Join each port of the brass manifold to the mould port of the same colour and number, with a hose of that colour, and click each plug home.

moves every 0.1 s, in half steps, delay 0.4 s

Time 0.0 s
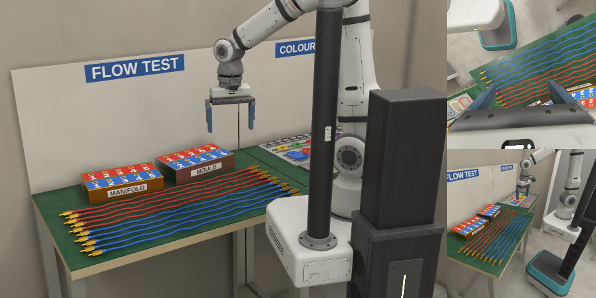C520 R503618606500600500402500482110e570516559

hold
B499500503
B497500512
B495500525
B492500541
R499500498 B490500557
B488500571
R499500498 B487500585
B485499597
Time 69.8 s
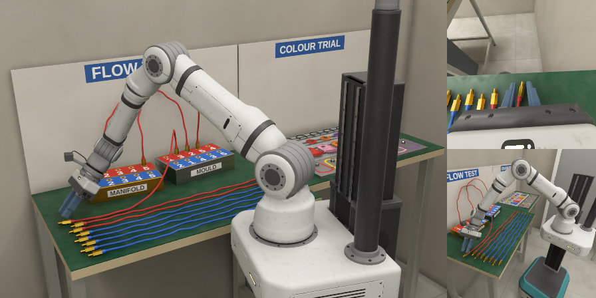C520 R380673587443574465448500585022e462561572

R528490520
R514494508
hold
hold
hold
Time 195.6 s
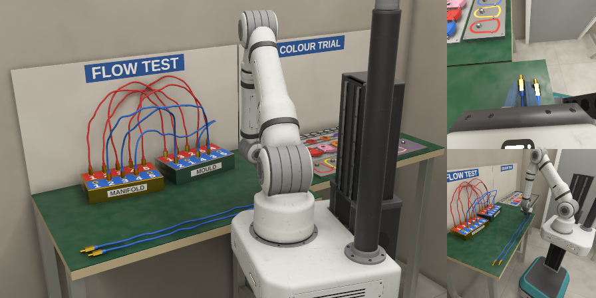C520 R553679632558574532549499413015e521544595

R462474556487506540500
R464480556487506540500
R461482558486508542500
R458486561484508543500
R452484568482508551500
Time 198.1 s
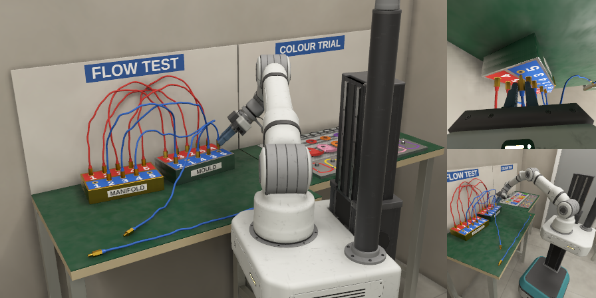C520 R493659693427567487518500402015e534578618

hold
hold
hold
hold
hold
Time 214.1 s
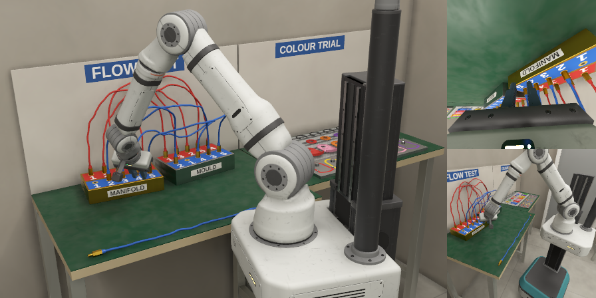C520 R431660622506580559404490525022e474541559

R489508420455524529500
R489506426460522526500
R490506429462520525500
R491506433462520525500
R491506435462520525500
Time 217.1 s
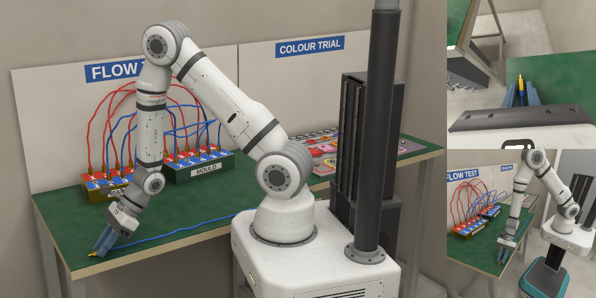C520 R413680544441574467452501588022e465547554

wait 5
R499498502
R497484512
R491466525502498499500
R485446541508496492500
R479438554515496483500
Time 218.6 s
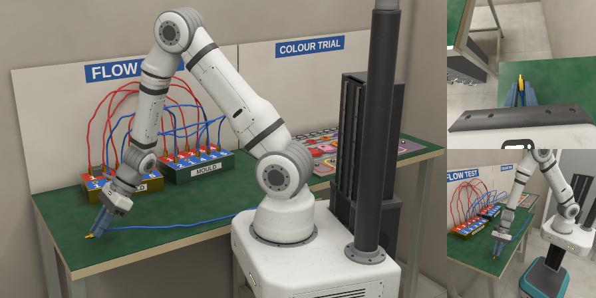C520 R409669553448580471449498586015e473539553

R476490556524492473500
R475490560524492471500
R470488571530490465500
R466486586538488459500
R462486593541488455500
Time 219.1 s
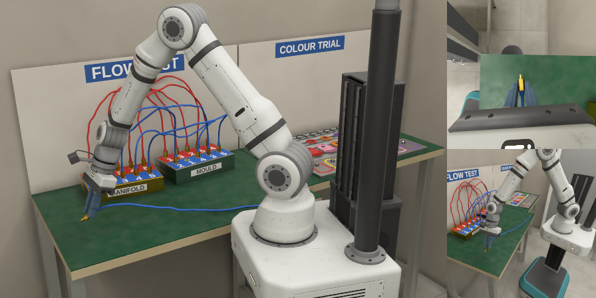C520 R404663567469594486443494582015e475537550

R462484593541488455500
R462486593541488455500
R461486591541488455500
R461488591541486455500
R466490592541486455500
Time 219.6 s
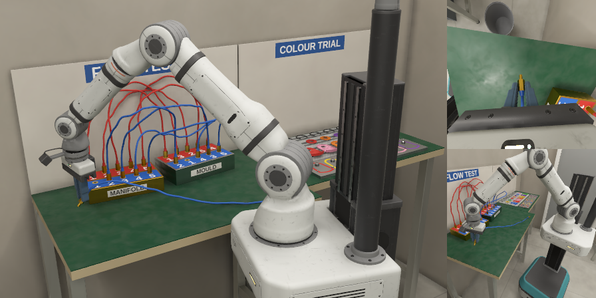C520 R395660588503599514433492574015e465546551

R479496598538488459500
R493504602532490465500
R517512596518492478500
R537520585507496489500
R541520563
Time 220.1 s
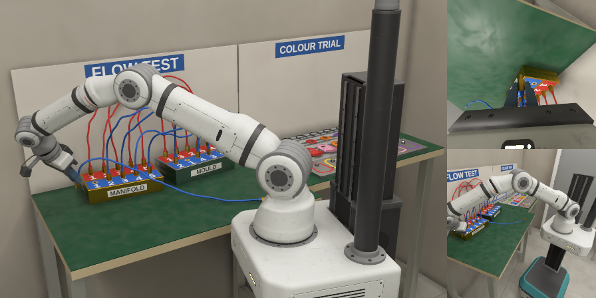C520 R385656612536580549423496563015e447572554

R532518542501500498500
R515510521
hold
hold
hold
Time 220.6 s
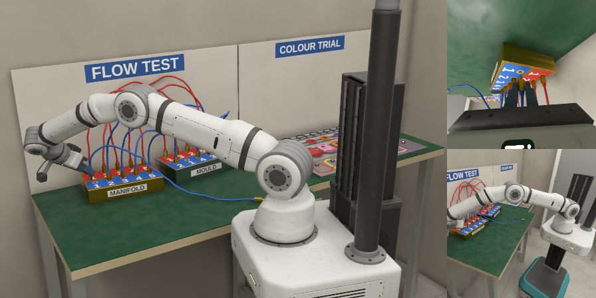C520 R391659633544568559420499560015e444587562

hold
hold
hold
hold
hold
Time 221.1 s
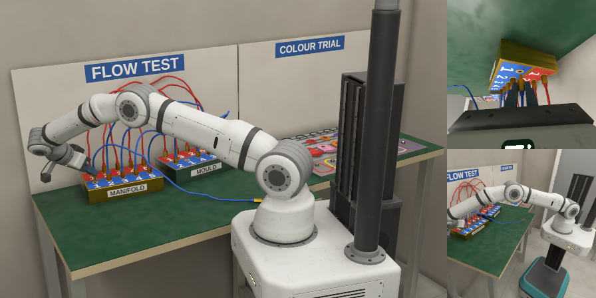C520 R392660635544568559420499560015e444587564

hold
hold
R501504498502500499500
R501508496505500497500
R501512496
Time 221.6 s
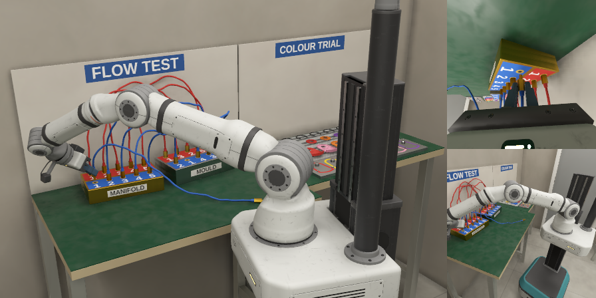C520 R392660635544568559420499560015e444587564

R502510499
R502512501
R502514501
R500518500498500501500
R502522501496500501500
R502528501495500503500
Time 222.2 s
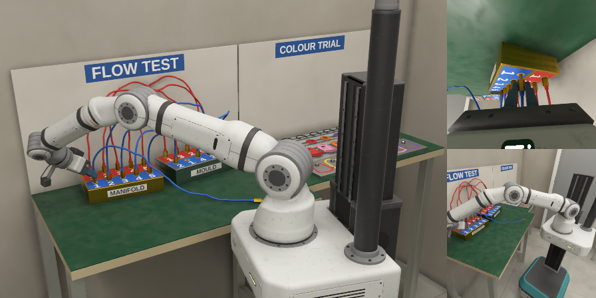C520 R392662634545566561420499560015e444588563

R502530501495500503500
R502534501
R500538500494500500500
R502534501
R503534503
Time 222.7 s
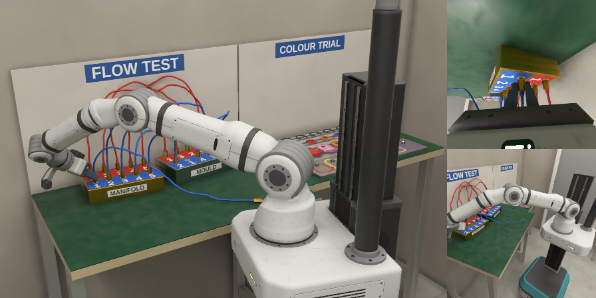C520 R392664635544566561420498560015e444589564

R502536501
R502534501
R502516501496500499500
R501498498499500498500
R501494498
hold
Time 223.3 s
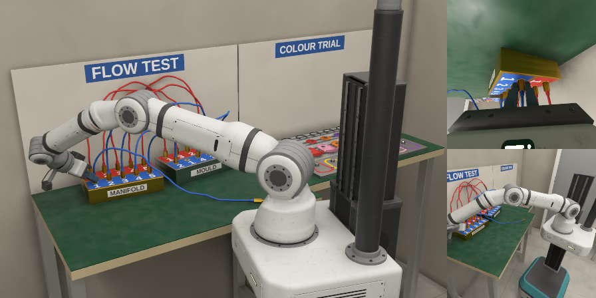C520 R392666635544566561420498560015e443591564

hold
R501494498500500500510
R501494498500500500507
hold
hold
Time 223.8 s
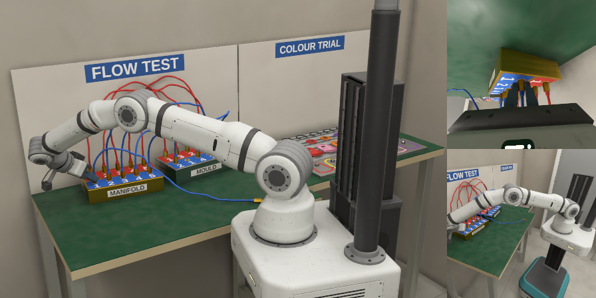C520 R392666635545566561420499560015e443590563

hold
R501502498
R492496485
R474490466
R460482441498498499500
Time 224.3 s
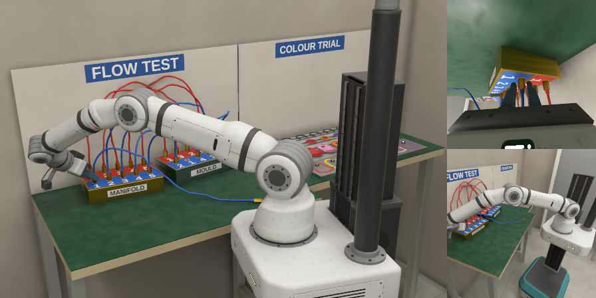C520 R392665634544566561420499560022e443589563

R454476419497496497500
R478468413491490495500
R524464420482482491500
R569460432473474486500
R594462443464466482500
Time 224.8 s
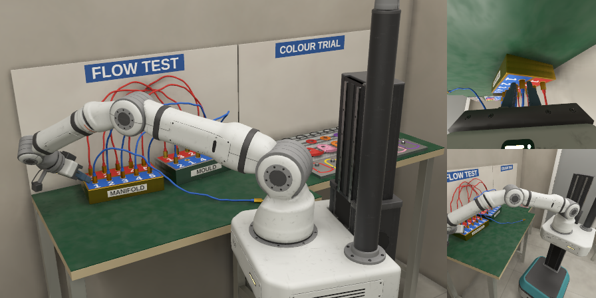C520 R386662626544566560419500559022e442591560

R605466450456458478500
R613466458453456475500
R618468464453454475500
R619472473453454475500
R622474479453456475500
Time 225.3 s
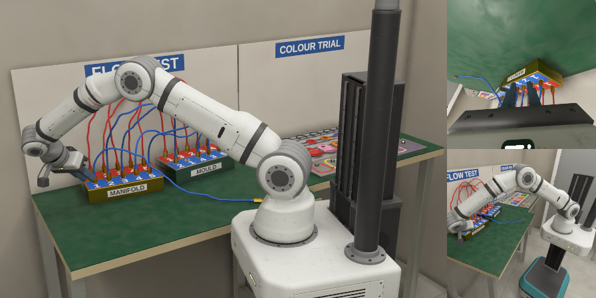C520 R398653607539574554410521537022e449566550

R624478488453456475500
R623482498452454477500
R625486507453454475500
R624490515453454475500
R622496523453454475500
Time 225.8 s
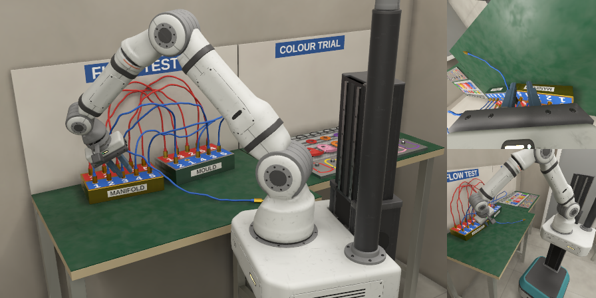C520 R429646598538585537412546485022e470540549

R620500531453454475500
R619506535453454475500
R616514538455454475500
R614524539455454475500
R611532541455456475500
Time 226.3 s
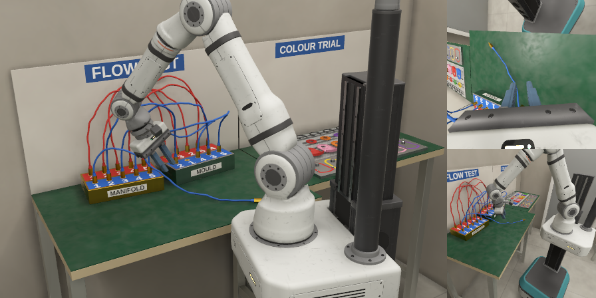C520 R461644601545588517440544433022e489529552

R609544540457456476500
R601552540463460477500
R591560537474470482500
R576560531484482489500
R560550525493492496500
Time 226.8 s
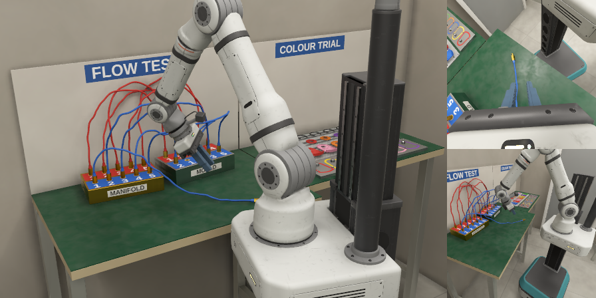C520 R491649610559581503481517403022e495530563

R539536517
R516518509
R504506501
hold
hold
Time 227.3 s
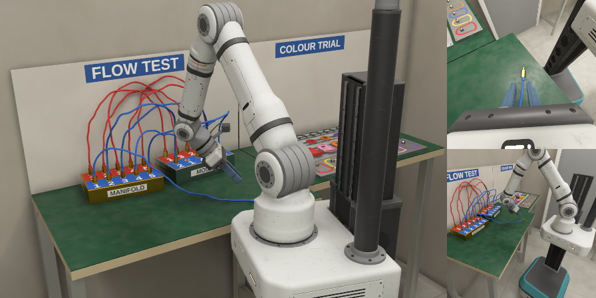C520 R511663618567575500501500400022e496539578

R517514498500504500500
R535528495500510500500
R548538492500514500500
R546540492501516498500
R535542493501512498500
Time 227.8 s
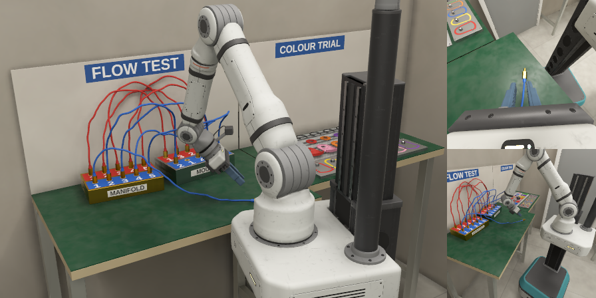C520 R512665619567575501501500400022e496540580

R524544496500508500500
R511538497
R502530499
R500518500
hold
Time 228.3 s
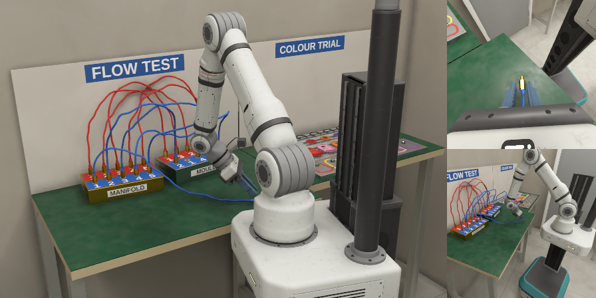C520 R523675617567574493490500401022e499545588

R500500500
hold
R500500500500500500479
hold
hold
hold
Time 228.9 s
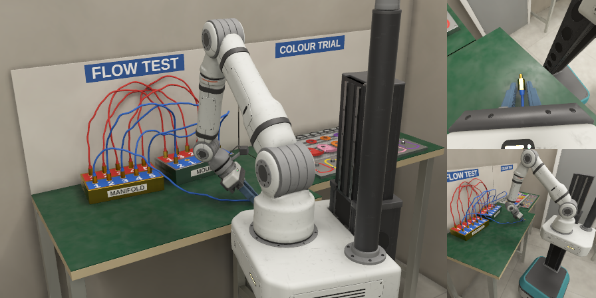C520 R523680617567574493489500401022e498550592

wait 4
R500496500
R496480507
R493458519501500504500
R486436538502504517500
R479426554502508532500
R469432575500512546500
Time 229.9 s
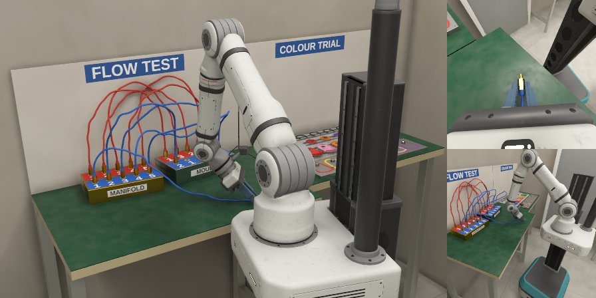C520 R523680617567574493489500401015e498550592

R461444591497516555500
R454456599496520559500
R452462601498522560500
R444466597499526558500
R435470592499528558500
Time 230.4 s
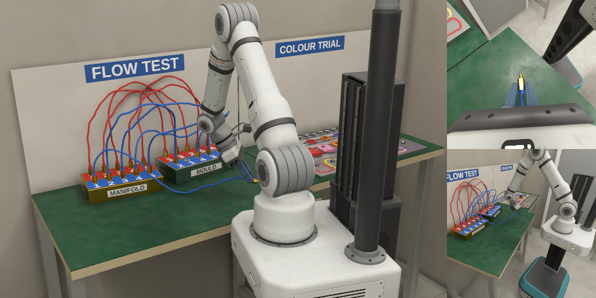C520 R519665628550586490484498401015e508538585

R426478581499532556500
R418484571502534554500
R409490554506532554500
R402496540513530551500
R408502527529518545500
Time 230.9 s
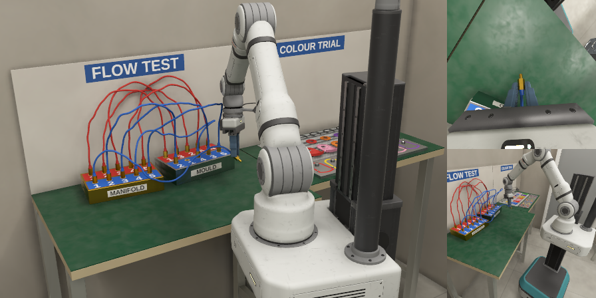C520 R505655653497599484468483407015e520541591

R420508520545508539500
R431514518551502533500
R437520518548502528500
R444524516536502520500
R451524513523502513500
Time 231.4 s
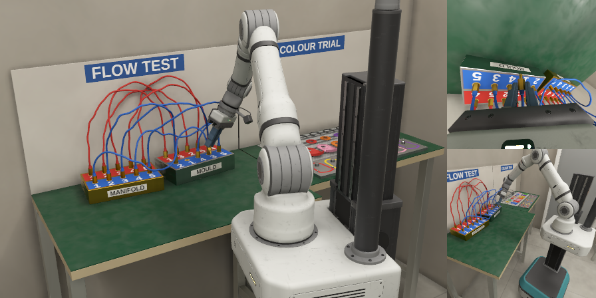C520 R483652667451587500456475414015e522544595

R469518508511500505500
R485508502
hold
hold
hold
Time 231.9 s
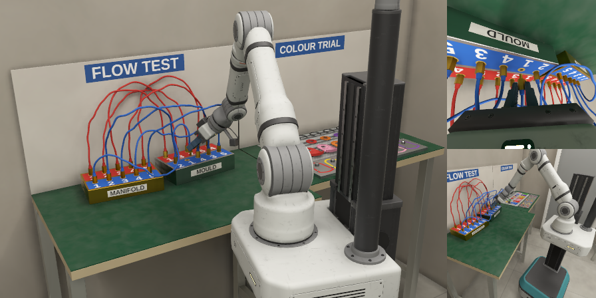C520 R467656673433568530457499410015e518546596

hold
R501510498501500502500
R499518498503500505500
R498518499
R498512499
R500510500
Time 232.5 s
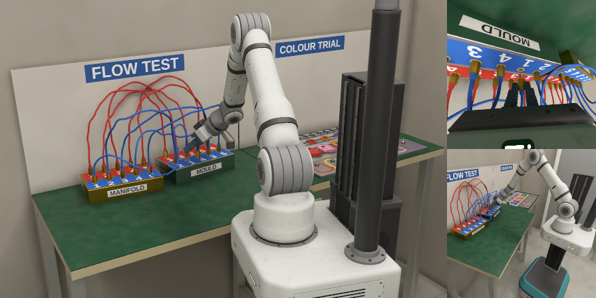C520 R465657673433567531458500409015e516547596

R500514500
R498520499499500498500
R498524499497500495500
R498528499
R498532499497500495500
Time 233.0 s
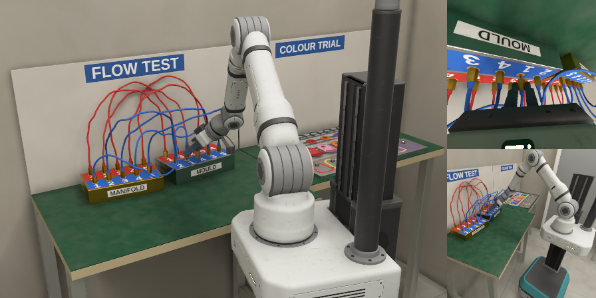C520 R465660673431565532458500409015e516549599

R498538499
R498540499
R498538499
R496536501496500493500
R496538499
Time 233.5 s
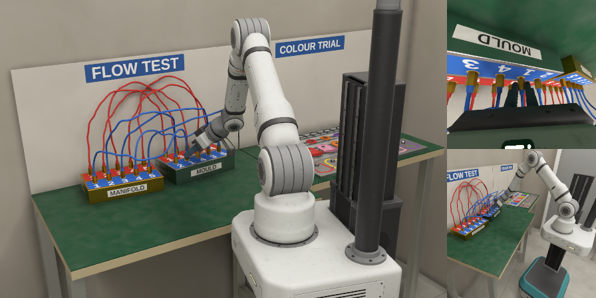C520 R465662673431565532458500409015e516551600

R498534499
R498516499497500495500
R501498498497500497500
R501494498
R501494498498500499500
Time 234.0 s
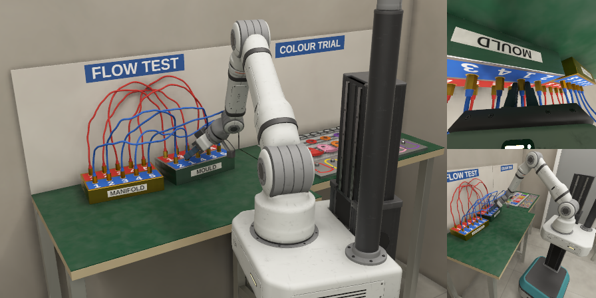C520 R465663673431565532458501409015e516552601

hold
hold
hold
hold
hold
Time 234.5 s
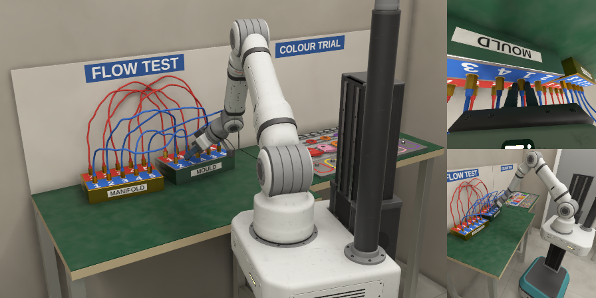C520 R465663673432566531458500409015e516551600

R501494498500500500510
R501494498500500500507
hold
hold
hold
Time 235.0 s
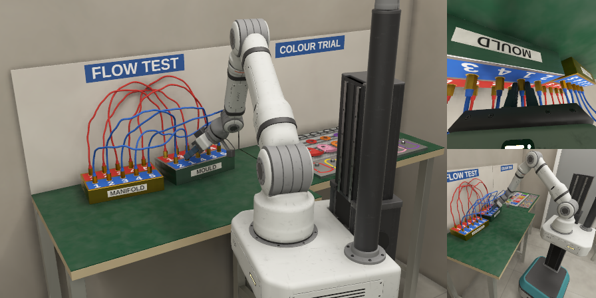C520 R465663673432566531458500409015e516551600

hold
R502500499
R517496492
R538490483
R562480471
R581472460
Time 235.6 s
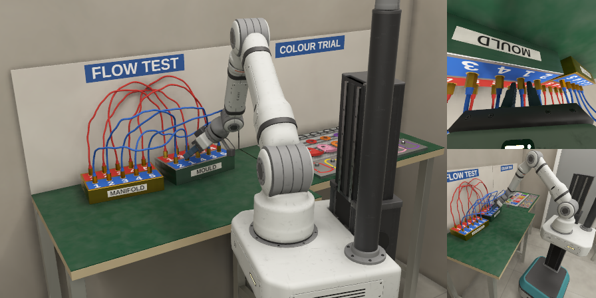C520 R465663673432566531458500409022e516551600

R587460449
R581446439
R566436435500500500500
R548430437
R533438447
